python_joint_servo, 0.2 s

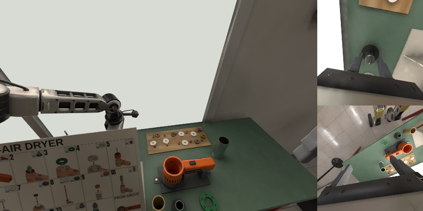R joints 131 72 -98 131 -59 104 -117, 280 -260 1171, 0 0 -100, 0 100 0, 110. L joints 86 44 -114 86 -91 63 -33, 479 255 866, 0 0 -100, -97 -24 0, 43. Torso joints 472. Base. Head 9 37. Camera 126 14 1359, 79 13 -61, 16 -99 0
right.servo_j([2.285, 1.248, -1.707, 2.288, -1.035, 1.820, -2.047])
right.gripper.move(0.110)
left.servo_j([1.509, 0.768, -1.988, 1.502, -1.586, 1.104, -0.577])
left.gripper.move(0.043)
torso.move(0.472)
base.move(0.000, 0.000, 0.000)
head.move(0.163, 0.650)

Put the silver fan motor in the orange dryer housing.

right.servo_j([2.287, 1.247, -1.705, 2.286, -1.032, 1.823, -2.047])
torso.move(0.471)
